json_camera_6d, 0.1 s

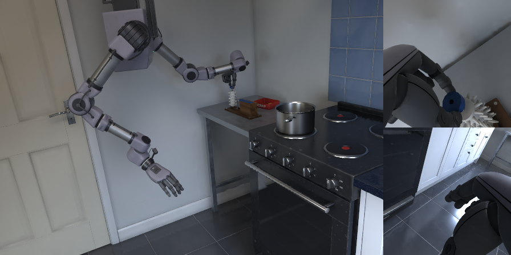R -89 272 1435, 41 82 39, 66 3 -75, 96, tips 15 -12 123, 26 105 124, 5 106 125, -16 106 122, -40 102 103. L 261 -271 2093, 10 94 33, 46 25 -85, 12, tips 15 -27 124, 22 -64 125, 5 -45 63, -12 -43 56, -28 -41 51. Camera 1476, -10 -94 -33
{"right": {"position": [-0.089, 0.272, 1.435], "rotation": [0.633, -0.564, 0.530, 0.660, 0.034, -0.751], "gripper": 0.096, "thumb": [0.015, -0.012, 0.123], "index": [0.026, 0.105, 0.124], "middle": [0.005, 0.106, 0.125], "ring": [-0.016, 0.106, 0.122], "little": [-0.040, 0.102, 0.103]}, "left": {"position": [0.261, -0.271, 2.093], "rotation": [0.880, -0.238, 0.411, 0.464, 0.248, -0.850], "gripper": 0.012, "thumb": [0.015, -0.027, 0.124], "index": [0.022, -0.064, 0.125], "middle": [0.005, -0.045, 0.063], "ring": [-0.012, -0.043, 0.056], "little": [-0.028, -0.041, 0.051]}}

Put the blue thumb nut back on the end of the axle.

{"right": {"position": [-0.089, 0.272, 1.435], "rotation": [0.634, -0.564, 0.530, 0.659, 0.034, -0.752], "gripper": 0.096, "thumb": [0.015, -0.012, 0.123], "index": [0.026, 0.105, 0.124], "middle": [0.005, 0.106, 0.125], "ring": [-0.016, 0.106, 0.122], "little": [-0.040, 0.102, 0.103]}, "left": {"position": [0.261, -0.268, 2.094], "rotation": [0.880, -0.238, 0.411, 0.464, 0.248, -0.850], "gripper": 0.000, "thumb": [0.018, -0.042, 0.120], "index": [0.021, -0.051, 0.121], "middle": [0.005, -0.045, 0.063], "ring": [-0.012, -0.043, 0.056], "little": [-0.028, -0.041, 0.051]}}
